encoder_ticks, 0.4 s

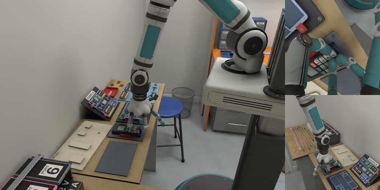R joints -26 40 125 0 16 -76, 423 175 32, 0 0 -100, -20 98 0, 15, tips 0 -16 133, 99 -33 139, 9 12 132, -8 12 131, -106 -34 136. Torso joints 749. Base. Camera 86 924 637, 35 -81 -47, -92 -40 0
1757,2499,3467,2050,2226,1180,15,0,-16,133,99,-33,139,9,12,132,-8,12,131,-106,-34,136,749,0,0,2048

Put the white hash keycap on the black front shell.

1757,2496,3465,2047,2232,1186,25,0,-17,133,100,-33,140,12,17,133,-13,18,133,-105,-34,136,749,0,0,2048
